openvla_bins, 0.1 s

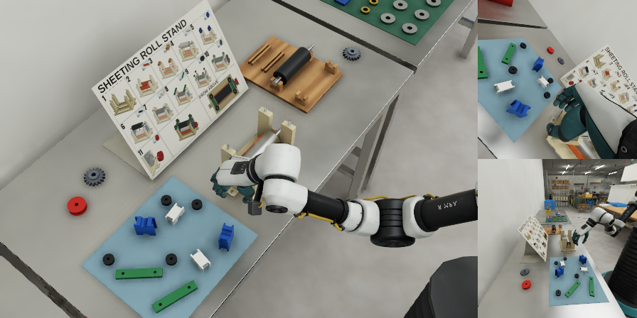R -10 85 1280, 4 49 87, -93 -30 21, 40, tips 15 19 124, 21 72 125, 4 75 125, -12 74 122, -27 76 109. Base. Camera 1233, 0 -57 -82

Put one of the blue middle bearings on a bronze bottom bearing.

124 142 125 129 125 123 89 128 129 128 128 128 128 128 127 128 128 128 128 128 128 128 128 128 128
